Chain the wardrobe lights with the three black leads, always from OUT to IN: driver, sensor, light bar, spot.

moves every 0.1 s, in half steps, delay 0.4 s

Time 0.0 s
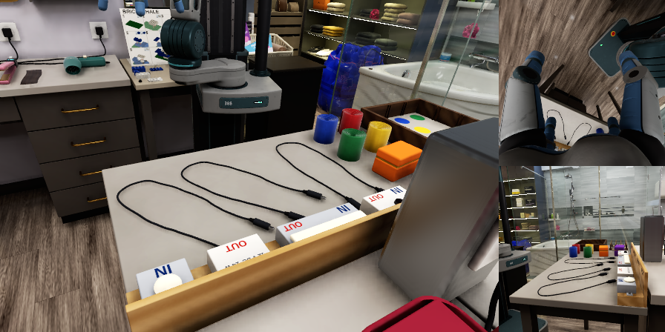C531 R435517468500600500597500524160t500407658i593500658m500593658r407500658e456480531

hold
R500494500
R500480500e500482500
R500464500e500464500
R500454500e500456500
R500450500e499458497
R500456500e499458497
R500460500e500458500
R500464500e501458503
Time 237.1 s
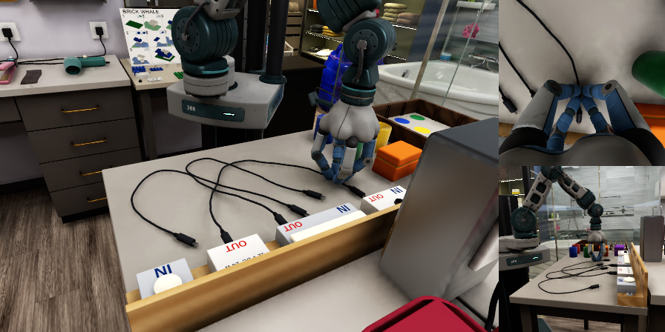C531 R553583384500600500599500489013t500483657i516500657m500515657r484500657e509471415

R500478500t500494500i506500500m500506500r494500500
R499476502i507500500m500507500r493500500
R499482502t500495500
R500490500
Rr499500500
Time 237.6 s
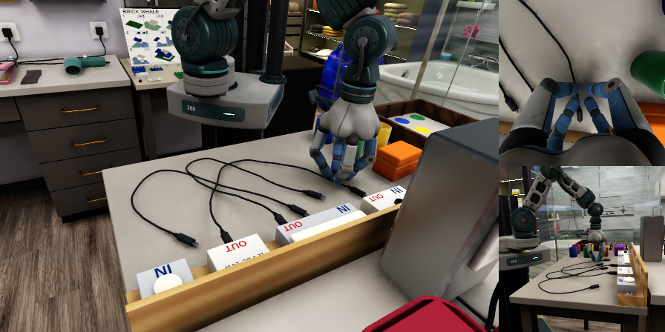C531 R553582384500600500599500489020t500480657i520500657m500519657r480500657e508470415

hold
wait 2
R509502484500498500500
R517502470500494500500
R522506462500492500500
R522508462500492500500
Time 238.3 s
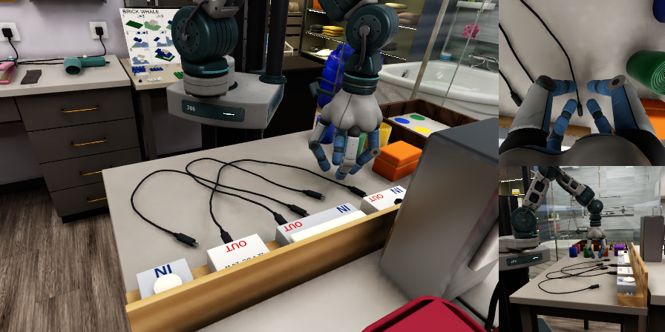C531 R553578384500600500599500489033t500474657i526500657m500526657r474500657e506469416

R516514472500494500500
R509518484
R504516493
R501512498
R500506500
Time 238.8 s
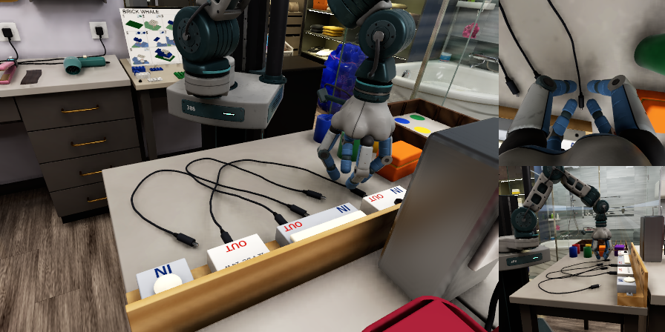C531 R557580377499600500600501494033t500474657i526500657m500526657r474500657e511472412

hold
hold
hold
hold
R500500500
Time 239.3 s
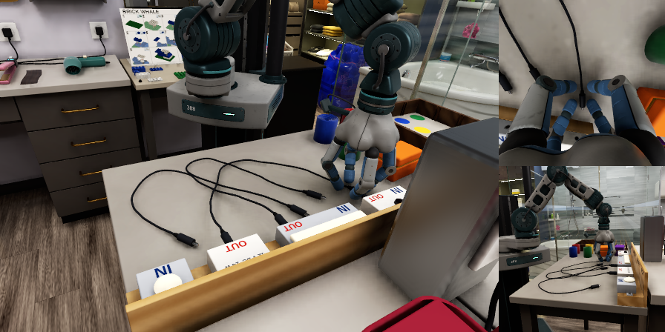C531 R559583375500600500600500495033t500474657i526500657m500526657r474500657e513475410

R502500501
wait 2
Rt500506500i495500500m500494500r506500500
Rt500503499i497500499m500497499r503500499
Rt500510496i486500494m500485494r515500494
Rt500505500i496500500m500495500r505500500
Rt500502501m500498501r502500501
Rt500500502i502500503m500506502r494500502
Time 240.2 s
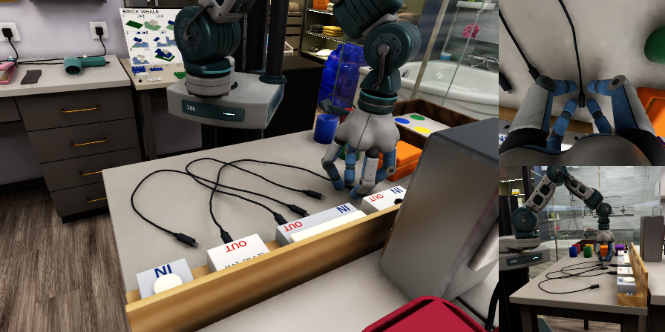C531 R559583375500600500600500495031t500475657i526500657m500525658r475500657e513475410

Rt500502501i499500502
Ri497500501r496500501
Rt500505497i492500496m500490496r510500496
Rt500514492i479500487m500475488r525500488
Rt500499500i500500501m500498501r503500501
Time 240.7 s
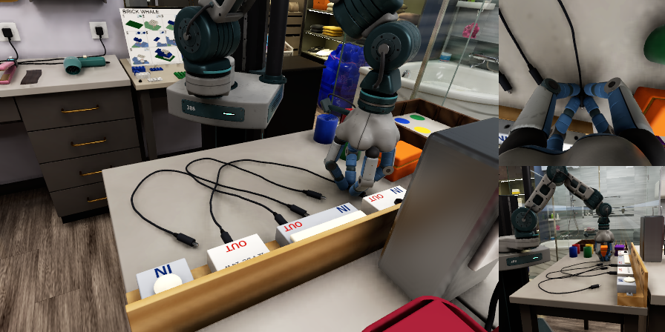C531 R559583375500600500600500495017t500482657i519500657m500518657r482500657e513474410

Rt500500501i499500500m500499500r501500500
Rt500500501i499500500m500499499r502500499
R501502498t500501500i498500499m500499499r501500499
Rr501500499
R502502497
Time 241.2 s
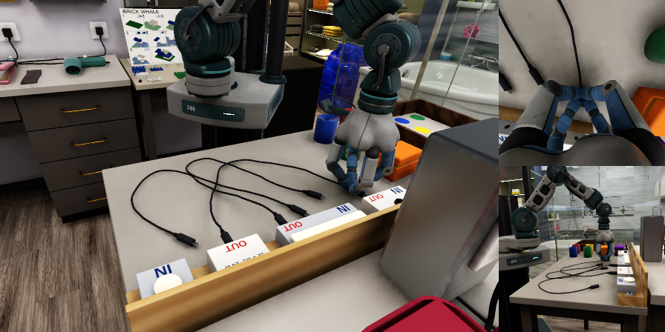C531 R559583375500600500600500495006t500489654i510500653m500514655r486500655e513475410

R504502497
hold
R500502500
hold
hold
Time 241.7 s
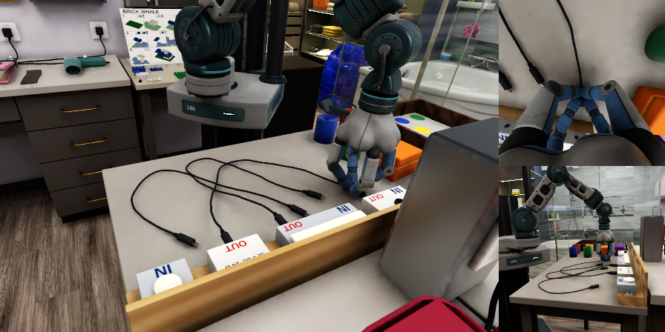C531 R559583374500600500600500495008t500488656i511500654m500515655r485500655e513475409

hold
Ri501500500m500501500r501500500
Rt500498500i502500500m500502500r498500500
Rt500495500i505500500m500505500r495500500
Rt500489501i510500501m500510501r490500501
Rt500490501i511500502m500513502r487500502
Rt500492501i509500502m500508502r491500502
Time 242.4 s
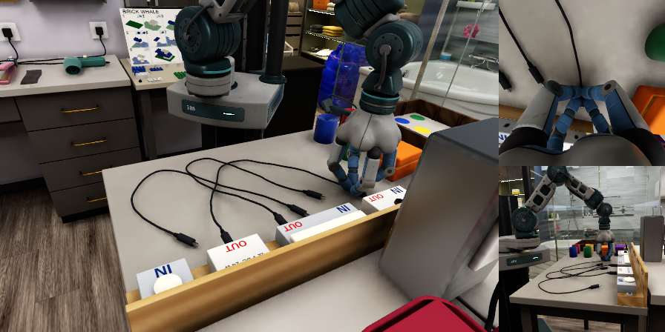C531 R559583374500600500600500495009t500488656i511500654m500516655r485500655e514475409

Rt500496501i506500502m500502502r498500502
Rr501500501
hold
Rt500499500
Ri501500500
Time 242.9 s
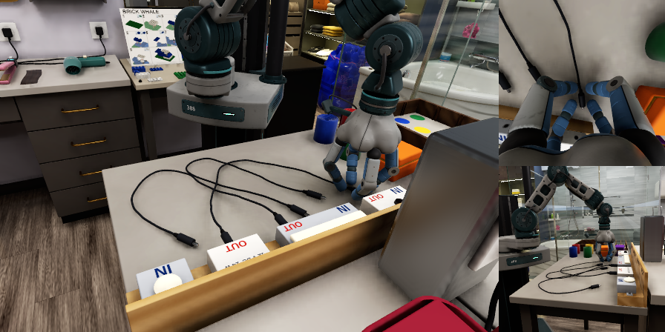C531 R559583374500600500600500495032t500476657i523500656m500527657r473500657e514475409

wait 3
R497500501
hold
hold
Rt500505500i495500500m500494500r506500500
Rt500510500i490500500r510500500
Rt500507500i493500500m500494500r505500500
Rt500505500i495500500m500494500r505500500
Rt500501499i498500498m500496498r503500498
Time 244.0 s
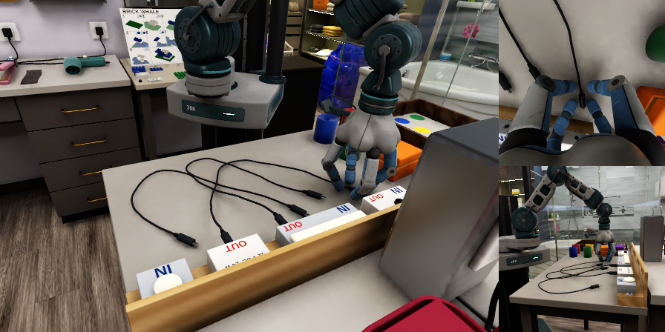C531 R559583374500600500600500495033t500474657i526500657m500526658r474500657e514475409

Rt500508495i487500493m500486492r515500492
Rt500515491i477500486m500475485r525500485
Rt500520487i470500479m500467477r533500477
Rt500514491i477500483m500472481r529500480
R500500500t500515491i476500483m500472480r529500479
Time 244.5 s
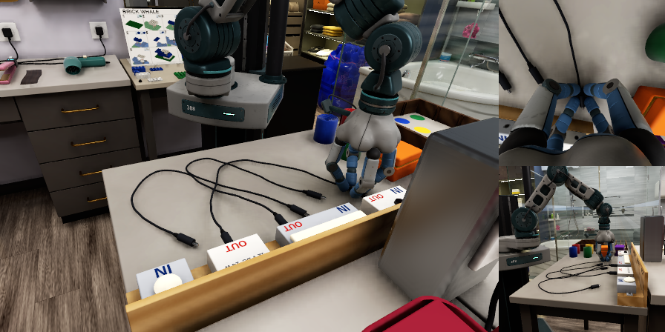C531 R559583374500600500600500495018t500483657i517500657m500520658r482500658e514475409

R501500498r530500479
R504502497m500471480
hold
hold
hold
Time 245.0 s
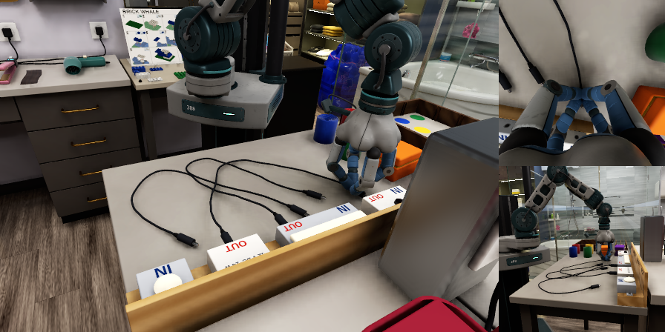C531 R559583374500600500600500495005t500490652i509500652m500514655r486500655e513475409

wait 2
R500496500
R500490500
R503480499500506500500
R504472497498512499500
R506468497497520498500
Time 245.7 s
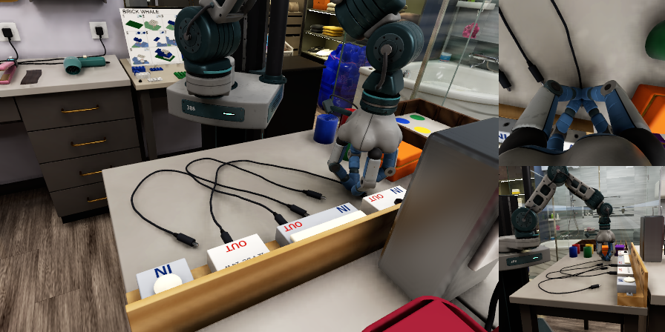C531 R560583374500600500600500495004t500491653i509500653m500514655r486500655e514475409

R509470496499528497500
R511474492499528497500e496500500
R511482488498522499500
R508492486498512499500
R509498489498506499500
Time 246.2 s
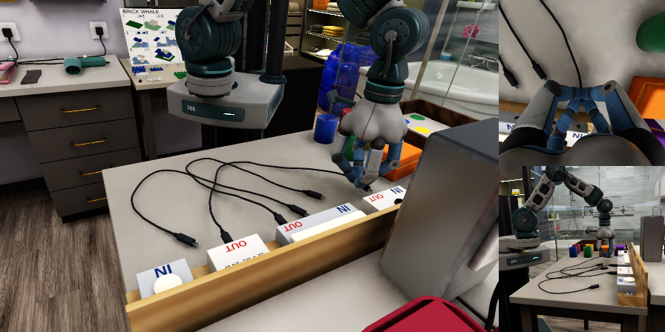C531 R561578373500600498599499486004t500491653i509500653m500514655r486500655e512473411

R505500491
R500500496500500500500
hold
hold
hold
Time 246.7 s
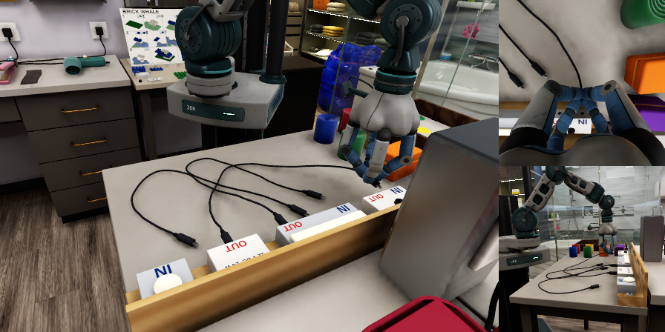C531 R563574370501600497595498470004t500491653i509500653m500514655r486500655e512473411

R499500502
hold
R502500497
R506502490
R508502486498500499500
R509500489
R505500491
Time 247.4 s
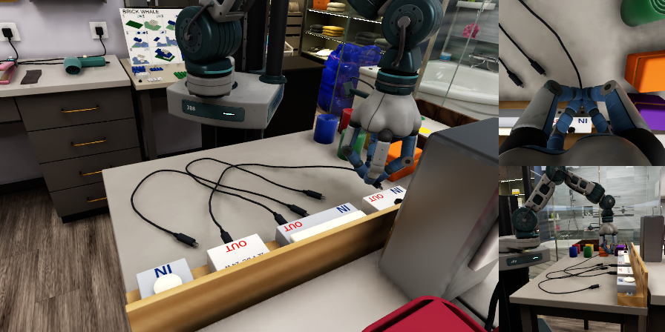C531 R564574370501600497595498470004t500491652i509500653m500514655r486500655e513473410

R505500491
R504500493
R504500493
hold
hold
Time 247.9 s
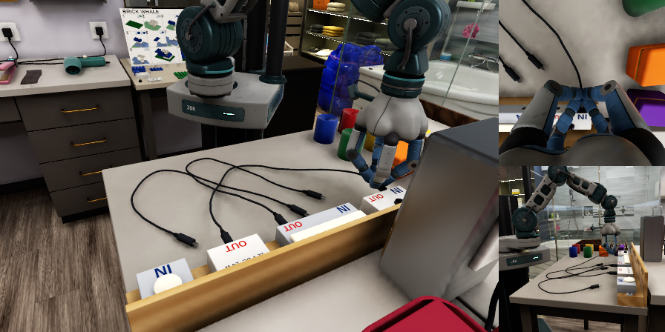C531 R565574367502600496595497470004t500491652i509500653m500514655r486500655e514475409

R501500498
R498498503
hold
R496498503
R498498499
R502498497
